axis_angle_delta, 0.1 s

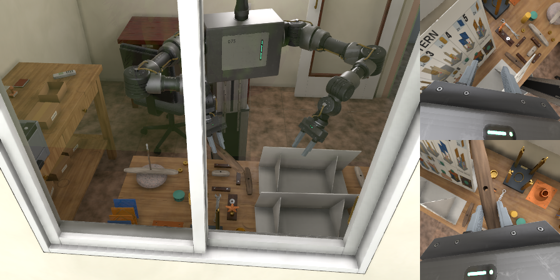R 494 -200 329, 44 19 -88, 40 -92 0, 31. L 563 128 324, 15 -52 -84, -96 -28 0, 52. Base. Camera 1615 -447 1323, -76 14 -64, 20 98 -1

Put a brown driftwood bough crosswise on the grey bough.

right position: -0.1 -0.1 0.1; rotation: 0.27 -0.96 -0.03 0.1; gripper: 0.0
left position: -0.1 0.0 0.0; rotation: 0.43 -0.89 0.13 0.1
base: -0.3 0.0 -7.3
